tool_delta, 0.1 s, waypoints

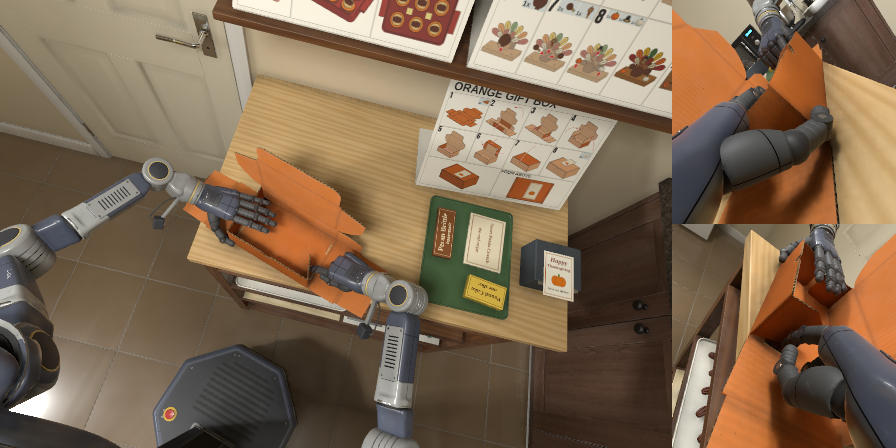R 88 962 215, -15 98 14, -82 -20 54, 0, tips 33 78 94, 29 108 122, 5 40 64, -10 38 58, -22 37 54. L -150 969 357, 46 89 -8, -83 46 31, 72, tips 77 -61 91, 26 -143 97, 4 -153 102, -17 -144 98, -41 -124 84. Base. Camera 1876, 9 93 35, 100 -9 0

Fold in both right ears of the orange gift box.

R507519506498506497500t500499501i500502499m500500501r500500501l500500500 L500507509497503499498t495499501i500500500m500500500r500500500l501504504 B500501500
